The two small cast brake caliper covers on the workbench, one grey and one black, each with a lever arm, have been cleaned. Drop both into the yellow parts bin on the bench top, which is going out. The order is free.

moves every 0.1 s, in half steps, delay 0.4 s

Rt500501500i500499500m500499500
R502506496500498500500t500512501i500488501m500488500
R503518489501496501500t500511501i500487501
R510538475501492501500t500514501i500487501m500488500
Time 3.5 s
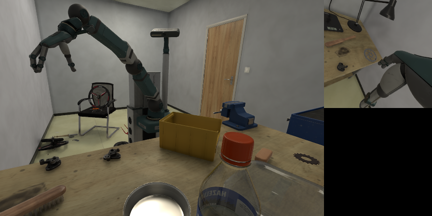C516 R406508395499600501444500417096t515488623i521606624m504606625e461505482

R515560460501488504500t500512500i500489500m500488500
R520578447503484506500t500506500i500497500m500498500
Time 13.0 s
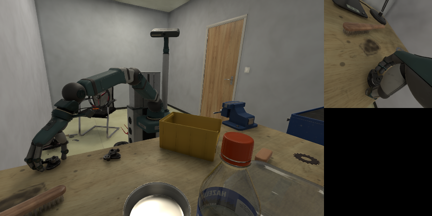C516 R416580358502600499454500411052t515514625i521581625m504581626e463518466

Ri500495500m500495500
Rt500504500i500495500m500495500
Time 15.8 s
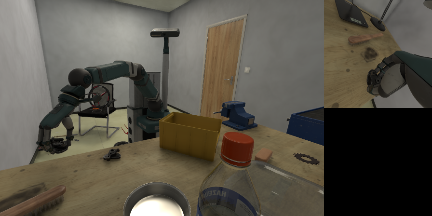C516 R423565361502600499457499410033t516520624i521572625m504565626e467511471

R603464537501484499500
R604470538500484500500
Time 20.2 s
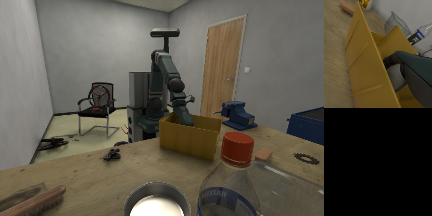C516 R530577402501600505524504403053t515513624i521581625m504581625e497489505

R478400496497506497500t500493500i500507500m500507500
R462406491499514496500
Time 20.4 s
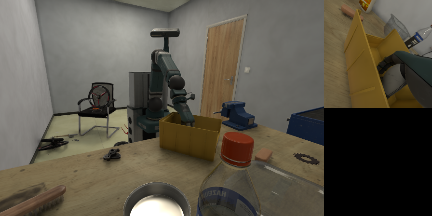C516 R530573401499600504526504404053t515513624i521580625m504581625e497489506

R449430482499522493500
R432456472499530490500
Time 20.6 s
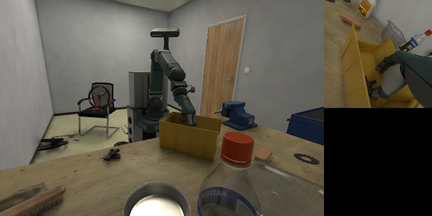C516 R530563401498600502529503404053t515513624i521580625m504581625e496488509

R418476466501534489500
R409488464502534490500
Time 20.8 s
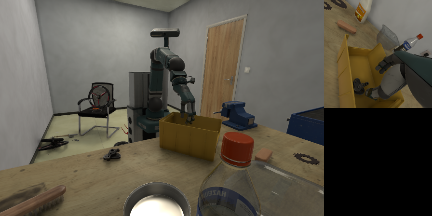C516 R528552401499600501527501404058t515510624i521584625m504583625e495488512

R400496461500534492500
R395500460498534491500
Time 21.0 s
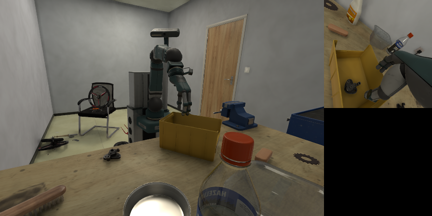C516 R523544399502600501519500402065t514507624i521587625m504587625e494487513

R395504460496532493500
R395506460495530494500
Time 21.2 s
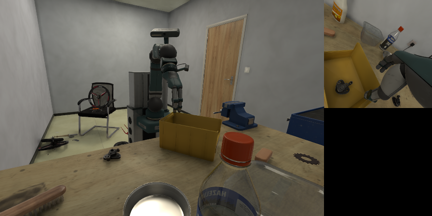C516 R515541396506600500506500400066t514506624i521587625m504588625e493488512

R393512462496528496500
R393518462496528496500
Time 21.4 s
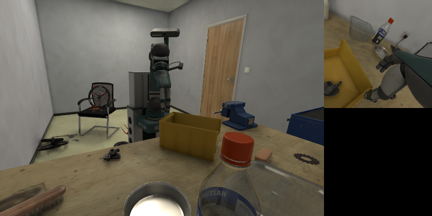C516 R505540391510600500494500400066t514506624i521587625m504588625e492488509

R399530462495528494500
R404544465495526494500
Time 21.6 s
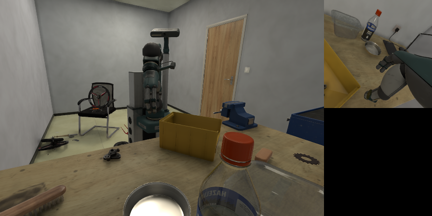C516 R494540387513599497481500402066t514506624i521587625m504588625e491489506

R421564474495522494500
R439582480493518495500
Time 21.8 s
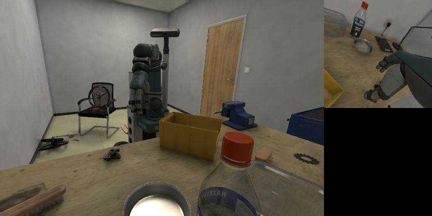C516 R484541383514599495471499404066t514506624i521587625m504588625e489490502

R458582486495514497500
R469574493496510498500
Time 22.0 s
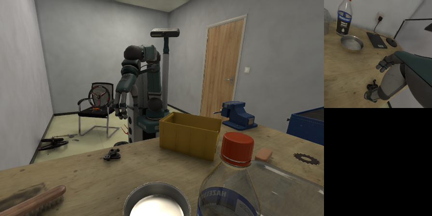C516 R473544378516598492461499408066t514506624i521587625m504588625e487491498

R482554498497506497500
R489534499499504499500
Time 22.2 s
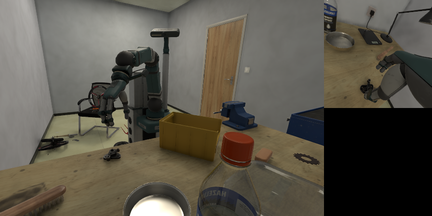C516 R465550375518598489453498412066t514506624i521587625m504588625e484493494

R494516500
R497506500
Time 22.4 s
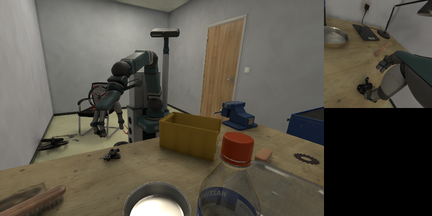C516 R460559373519597486449497414066t514506624i521587625m504588625e483494492

hold
hold
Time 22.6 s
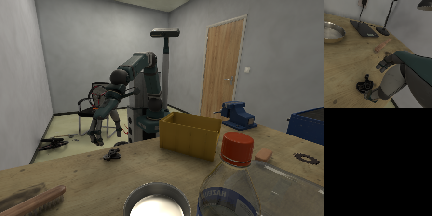C516 R458566373520597484446497416066t514506624i521587625m504588625e482495490

R503506497501498501500i500501500
R505514493503494503500
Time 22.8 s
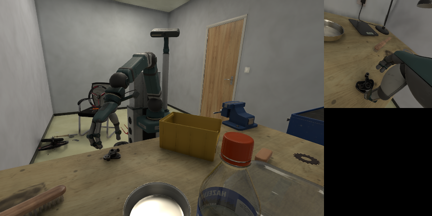C516 R457568372520597484446497416066t514506624i521587625m504588625e482495489

R508530491504492504500
R509544492505492503500
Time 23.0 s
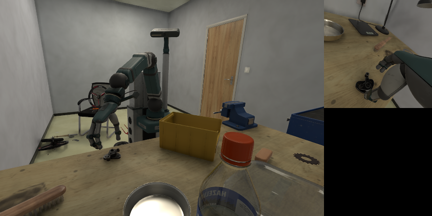C516 R457568372520597484446497416066t514506624i521587625m504588625e482495489

R509544492
R507536493t501504500i500495500m500496500
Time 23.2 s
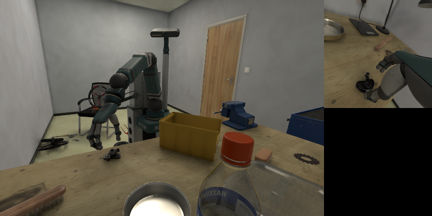C516 R458569372519597485447497415067t515506624i521588625m504588625e482495489

R506524497i500497500m500499500
R504514499i500496500m500496500
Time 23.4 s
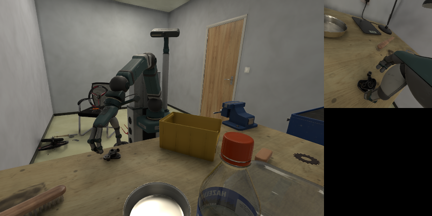C516 R458573371518597487449498414067t515506624i521588625m504588625e481496487

Rt500504500i500498500m500498500
R500502500t500501500i500499500m501500500
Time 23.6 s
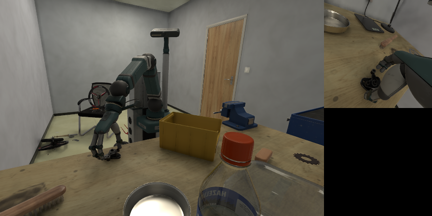C516 R459577370518598488451499413067t515506624i521588625m504588625e481497485

Rt500505500i500497500m500499500
Ri500495500m500495500
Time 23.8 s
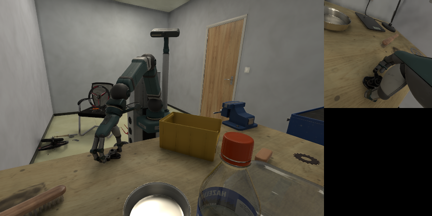C516 R460579370518598488451498413061t515509624i521585625m504586625e481498484

Rt500504500m500495500
Rt500499500i501500500m500495500
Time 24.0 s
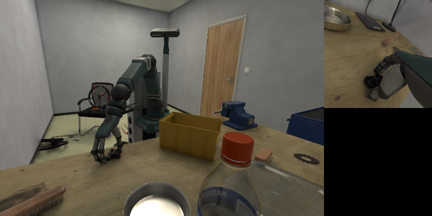C516 R460580370518598488451498413058t515511624i521584625m504584625e481498483

Rm500495500
Ri500501500m500495500
Rm500495500
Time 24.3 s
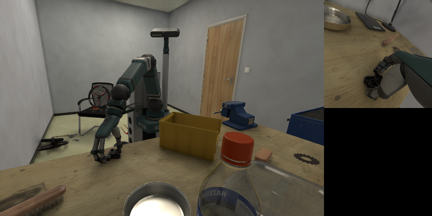C516 R460580370518598488451498413055t515513624i521582625m504583625e481498483

Rm500495500
Rm500495500
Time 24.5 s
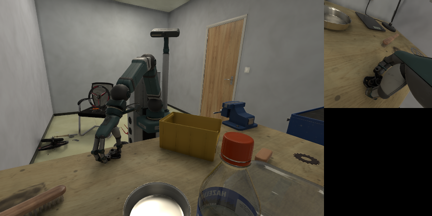C516 R460580370518598488451498413053t515513624i521581625m504580625e481498483

Rt500502500i500499500m500499500
Rt500507500i500496500
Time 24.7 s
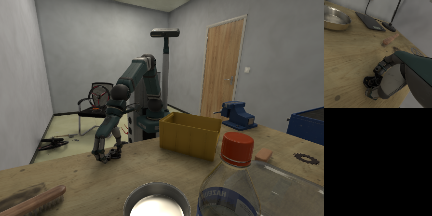C516 R460580370518598488451498413052t515512624i521582625m504576625e481498483

Rt500511499i500493500m500499499
Rt500512499i500493500m500497499
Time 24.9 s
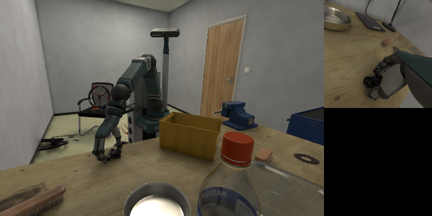C516 R460580370518598488451498413051t515512624i521582625m504574625e481498483

Rt500512499i500492500m500495499
Ri500492499
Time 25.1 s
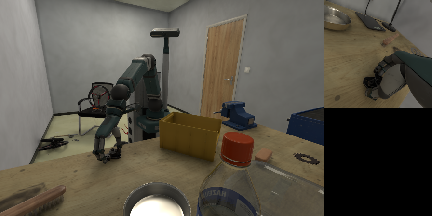C516 R460580370518598488451498413051t515511624i521582625m504572625e481498483

hold
Ri500492499
